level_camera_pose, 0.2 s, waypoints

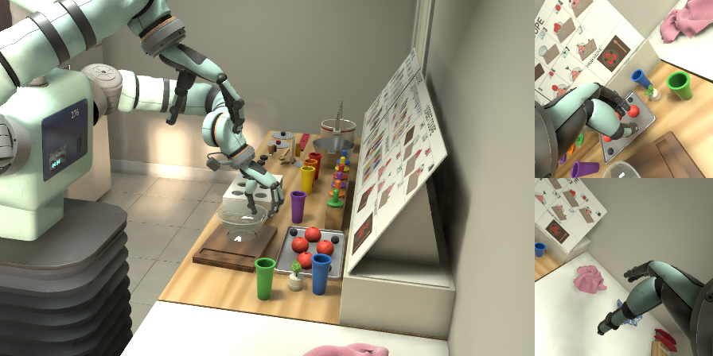R -84 236 823, 0 100 1, 98 0 -19, 81, tips 13 -10 103, 18 89 104, 3 90 105. L 7 545 1194, 0 100 0, -98 0 19, 24, tips 13 -21 104, 18 -58 106, 3 -58 105. Base. Camera 697, 1 36 93, 100 -3 0
R479559456500600501598500481081t500500500i500500500m500500500 L502636548500600500402500519024t500500500i500500500m500500500 B500500500

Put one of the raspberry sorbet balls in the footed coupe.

R479559457500600500598500481081 L502636549500600500402500519024 B503485500
